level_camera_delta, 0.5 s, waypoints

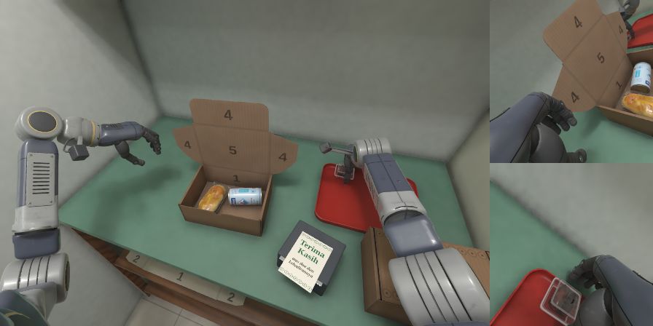R 305 564 532, 4 99 10, 35 -10 93, 73, tips 15 3 124, 21 91 126, 4 91 126, -13 92 121, -27 93 108. L -296 410 475, 19 97 16, -74 25 -63, 36, tips 15 -21 124, 21 -72 126, 4 -72 126, -13 -73 121, -27 -75 109. Base. Camera 1411, -4 69 72, 100 6 0

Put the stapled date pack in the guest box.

R500499499500500500484t500510500i500491500m500490500r500489500l500487501 L500500500500500500501t500500500i500500500m500500500r500501500l500501500
